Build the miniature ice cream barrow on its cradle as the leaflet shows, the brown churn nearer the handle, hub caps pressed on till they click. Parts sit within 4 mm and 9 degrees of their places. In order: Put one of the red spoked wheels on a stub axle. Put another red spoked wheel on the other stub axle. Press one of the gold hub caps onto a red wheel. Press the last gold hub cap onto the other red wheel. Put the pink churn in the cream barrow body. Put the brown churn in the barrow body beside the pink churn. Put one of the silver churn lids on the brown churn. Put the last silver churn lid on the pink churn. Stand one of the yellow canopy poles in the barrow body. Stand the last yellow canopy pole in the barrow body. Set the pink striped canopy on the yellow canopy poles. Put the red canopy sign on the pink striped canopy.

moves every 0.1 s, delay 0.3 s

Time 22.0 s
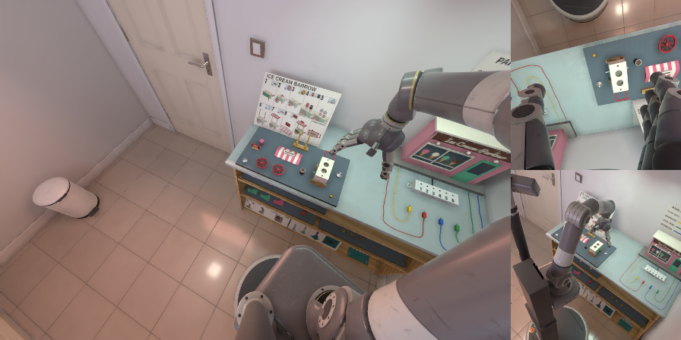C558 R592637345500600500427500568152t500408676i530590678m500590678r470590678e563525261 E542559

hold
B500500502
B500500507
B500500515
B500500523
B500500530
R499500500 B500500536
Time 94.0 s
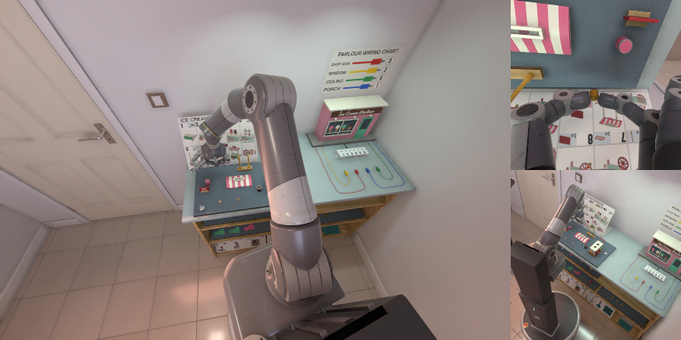C551 R447689416486598513403489480009t500481658i530613667m500513660r470612667e506558351 E479552

R532491490481475493500
R533494490481475491500
R532497489482475488500
R532500488484475486500
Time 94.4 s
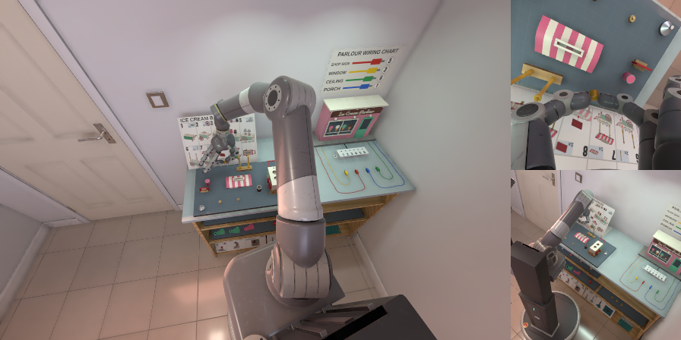C551 R460682411493598483415485449009t500481658i530612668m500513660r470611668e519563356 E479552

R531502487486476485500
R533502487487475483500
R533504486488475482500
R533507486491475481500
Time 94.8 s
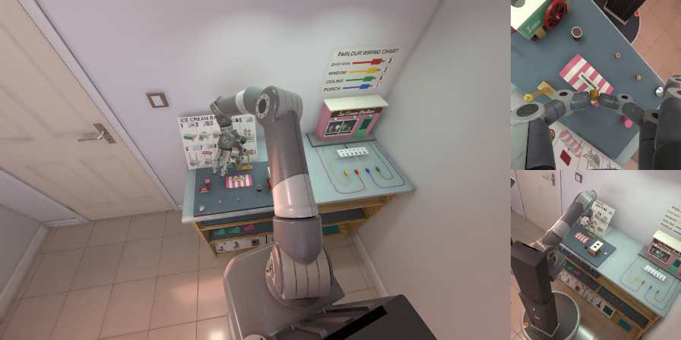C551 R476681406519590462437482425009t500481658i530612668m500513660r470611668e514571361 E479552

R534510485493475480500
R535514484495476479500
R533522485497477479500
R530531486499477480500e474518499
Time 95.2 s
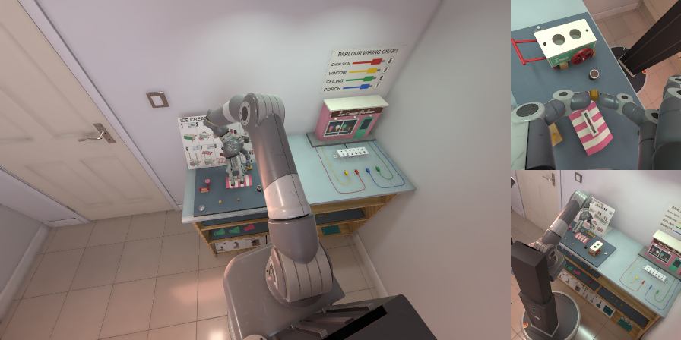C551 R491683400555575463464482409009t500481658i530612668m500513660r470611668e503575360 E479552

R524541489501478482500e473528502
R519544492502481484500e472535503
R514537495502487489500
R511525497502493495500
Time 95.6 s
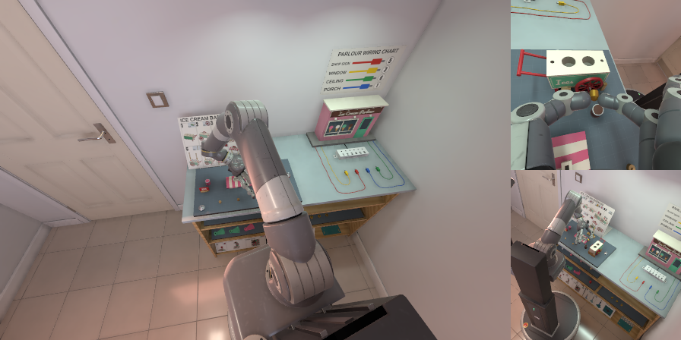C551 R506694394583553485492484402009t500481658i530612668m500513660r470611668e492579359 E479552

R507512499501497499500
hold
R500500500500499500500
R500500500
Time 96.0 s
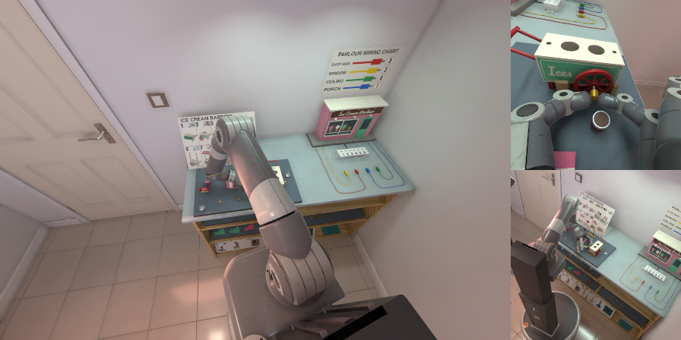C551 R512707392591541500506487401009t500481658i530612668m500513660r470611668e484592361 E479552

hold
R501500500500500499500
R501501500501500497500
R502501500
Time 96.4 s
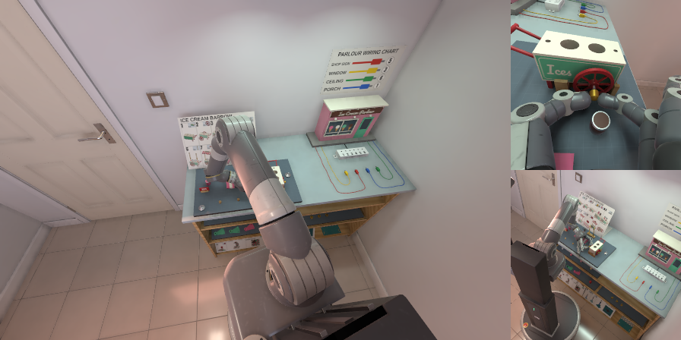C551 R512708392591541501507487401009t500481658i530612668m500513660r470611668e484592361 E479552

R503500500500500499500
R505499501
R505500501
hold
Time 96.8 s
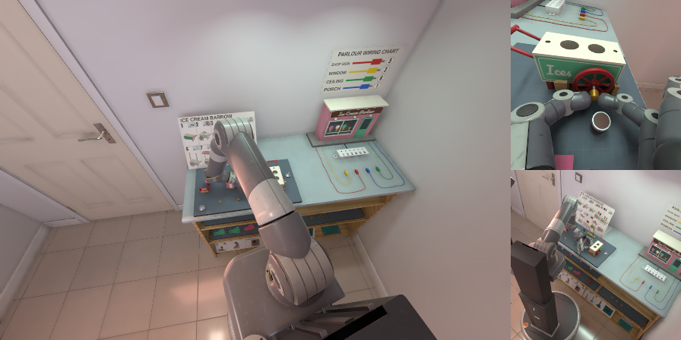C551 R513708392592539501507487401009t500481658i530612668m500513660r470611668e482594361 E479552

hold
hold
R502500500
R504500501
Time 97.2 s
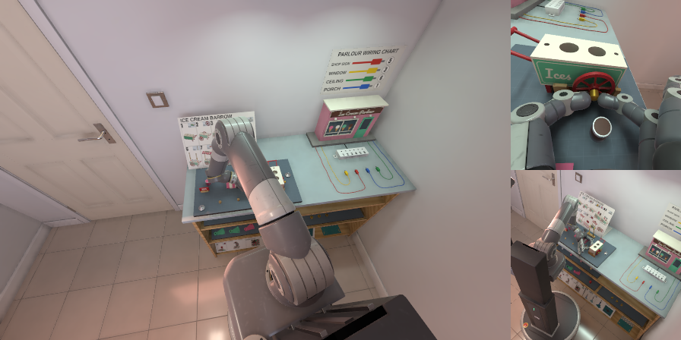C551 R514708392592538501507487401009t500481658i530612668m500513660r470611668e483593361 E479552

R505500501
R504500500
R503500500
hold
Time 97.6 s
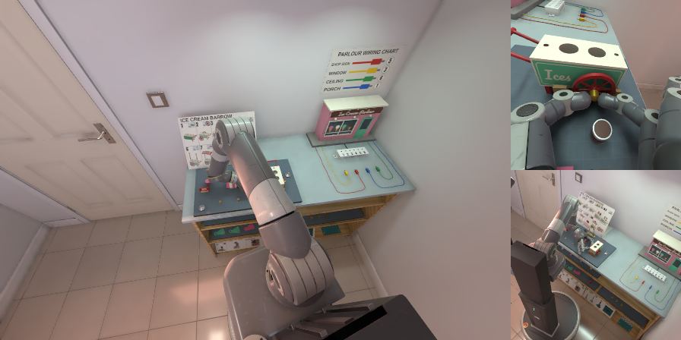C551 R515708393592539501507487401009t500481658i530612668m500513660r470611668e483593361 E479552

hold
Rm500497499
R501500500t500501500i500502499m500499500
Rt500499500i500501500m500501500
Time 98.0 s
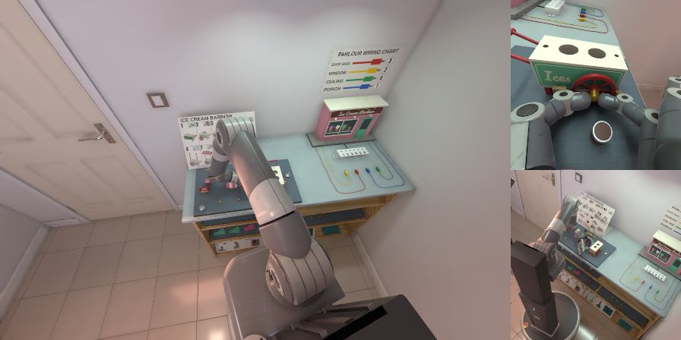C551 R515708393592539501507487401009t500481658i530612668m500513660r470611668e484593361 E479552

R500500500t500498500m500502500
Rt500496500m500503500
R498500499t500495500m500504500
R490499498499500502500t500490500i500506496m500512500r500506496
R481494498499502505500t500490501i500507494m500513500r500510493
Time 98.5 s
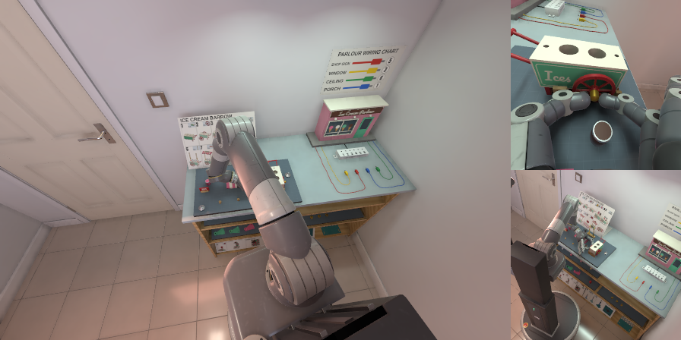C551 R515708393592538501507487401012t500480658i530612668m500515660r470611668e484593361 E479552

R478481500498505513500t500493501i500510492r500510492e519472499
R477469502497508521500t500497500i500509493e537454498
R477467503497510525500i500506495r500505496e545453496
R474472504499512527500
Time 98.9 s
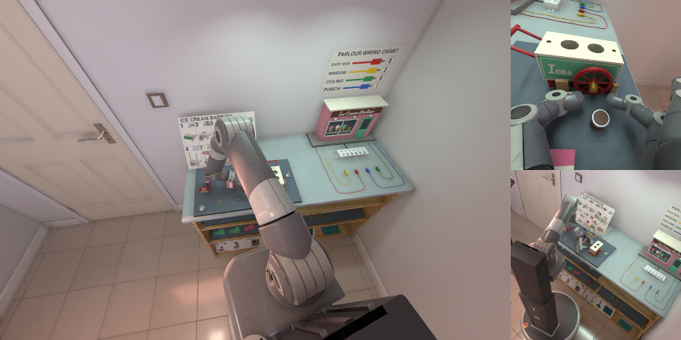C551 R510706392590544499505486401033t500470658i530616664m500526660r470618663e483591360 E479552

R470479504501513527500i500502498r500504496
R468485504503515526500
R468490504505517526500
R467494505507518525500i500503497r500501499
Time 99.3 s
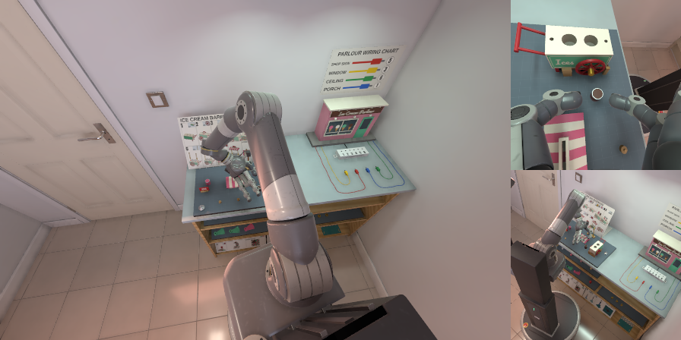C551 R497693393566574486496485401037t500469658i530623659m500529660r470623659e501572359 E479552

R465496504509519522500
R463497503510520520500
R462498503510522518500e522493496
R460499503510524515500i500504496e513495497
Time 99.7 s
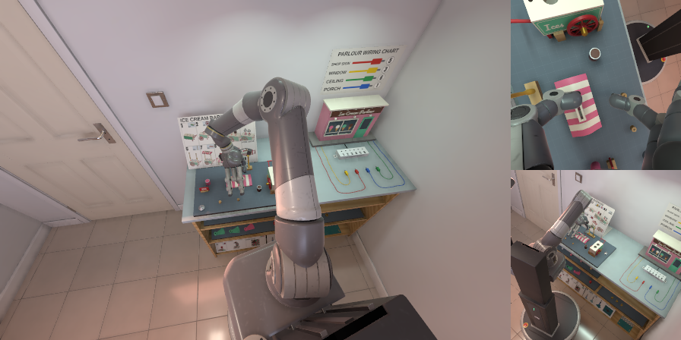C551 R482690395531593482475490404037t500468658i530622659m500529660r470624657e516564357 E479552

R457501503509524512500
R454502503508524509500
R450505504506525505500
R450509505504524503500
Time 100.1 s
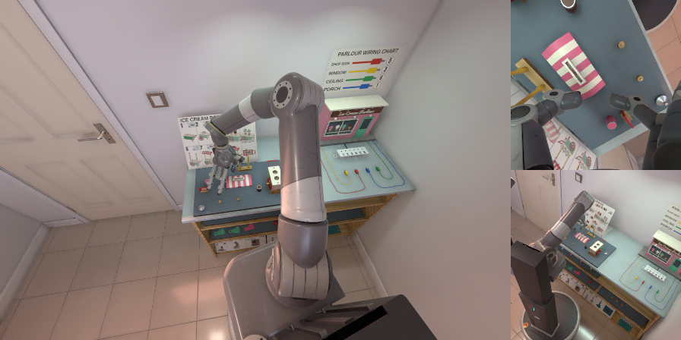C551 R464690397505600492446495416037t500468658i530622659m500529660r470624657e523561355 E479552

R454518504501520501500
R461524504499516500500
R475524502499511500500
R489519501500505501500
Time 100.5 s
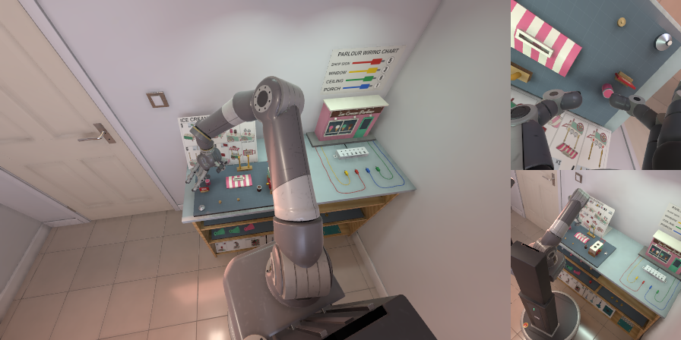C551 R443693399497600499420497441037t500468658i530622659m500529660r470624657e512563355 E479552

R497510500
hold
R500501500
hold
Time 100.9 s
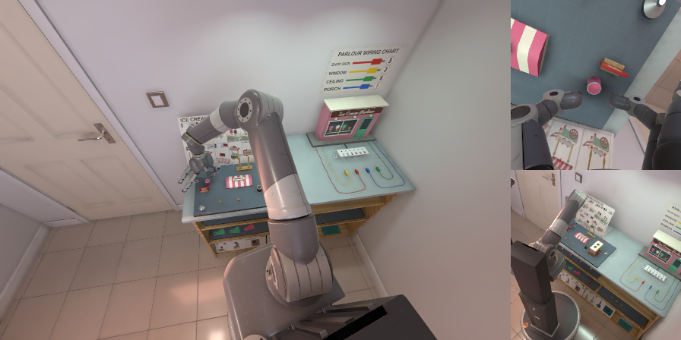C551 R433702400497600498412496452037t500468658i530622659m500529660r470624657e501572359 E479552

hold
R501504500
R500509500
R500514500
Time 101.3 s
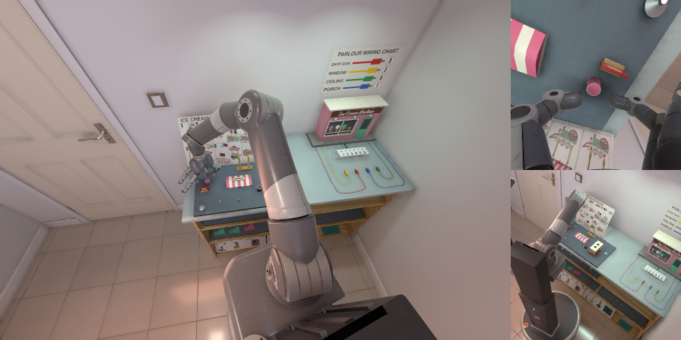C551 R433702400497600498412496452037t500468658i530622659m500529660r470624657e501573359 E479552

R500515500
R500513500
R500509501
R500504500
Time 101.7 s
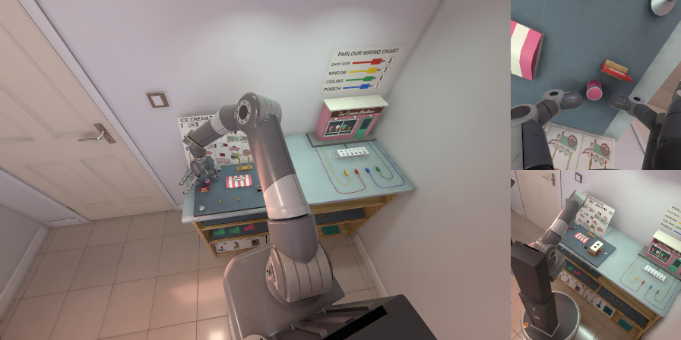C551 R433707400497600498412496452037t500468658i530622659m500529660r470624657e501575360 E479552

hold
R500500500
hold
Rt500505500i500502498m500495500
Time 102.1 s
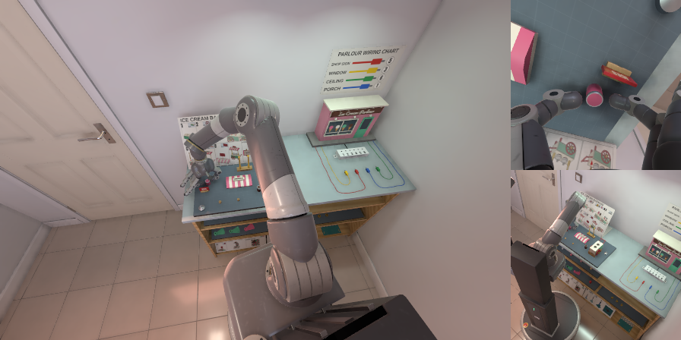C551 R433710400497600498412496452037t500468658i530622659m500529660r470624657e500578361 E479552

Rt500508500m500493500
Rt500502499i500501499m500497498r500498502
Rt500501500i500503497m500497500r500501500
Rt500502500m500495500
Ri500504496m500496500
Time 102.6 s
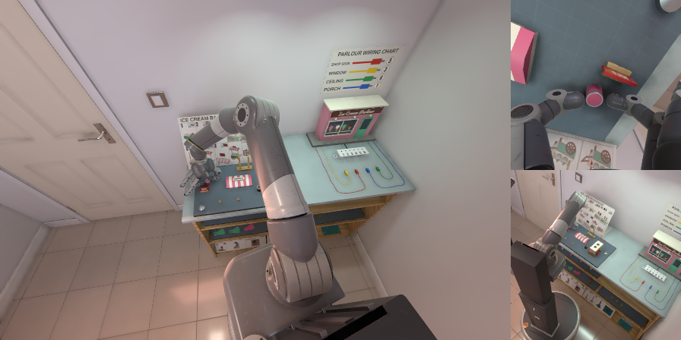C551 R433710400497600498412496452028t500473658i530621660m500524660r470624657e500578361 E479552

Rt500504500m500496500
Rt500500499m500499500
R501499500t500501499i500502498m500497499r500499501
R502492500500501500500i500499500r500496503
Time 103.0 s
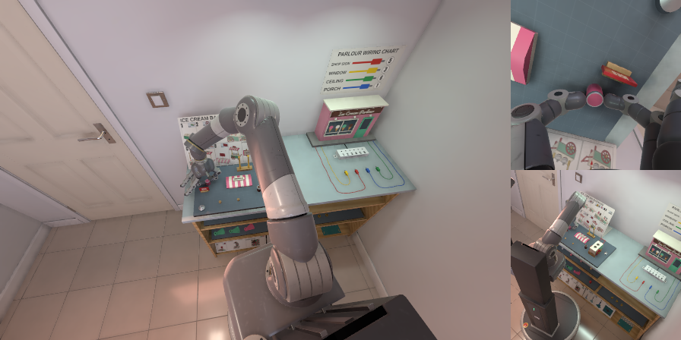C551 R433710400497600498412496452023t500474658i530620661m500521660r470624658e500578361 E479552

R506485500500503500500t500502499i500499501m500496498r500495504
R520479499500507500500i500499500r500496503
R536476498500511500500i500501499r500494504e528472491
R546476498500515500500m500497499r500494505e533471489
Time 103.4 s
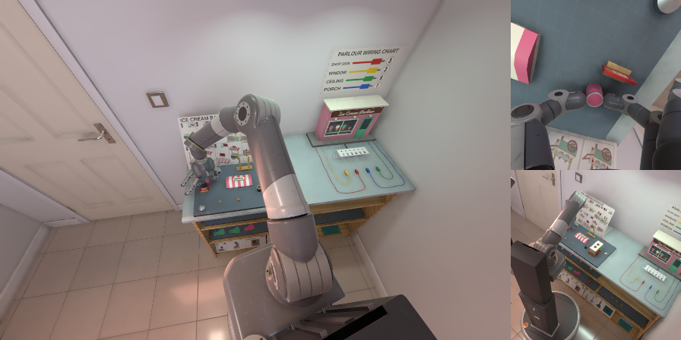C551 R434708400497600498412496453022t500475658i530617664m500520660r470620661e500577361 E479552

R549479498499518500500i500496503r500494504
R550483498499520500500
R551486498499521499500
R551489498499522499500
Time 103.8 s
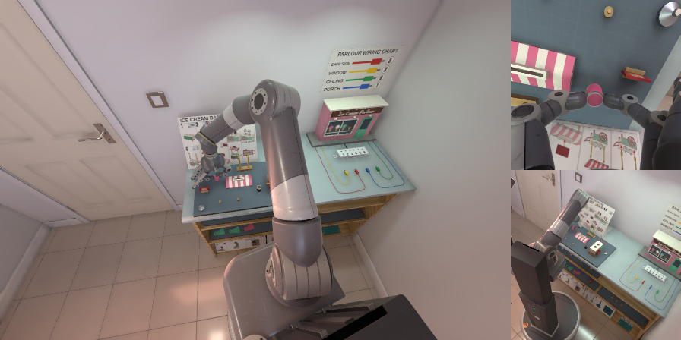C551 R450698399496600500404496471022t500475658i530617664m500520660r470615665e510565357 E479552

R551490498499523500500
R551492498500522500500
R551493498500522499500
R552493498499522499500
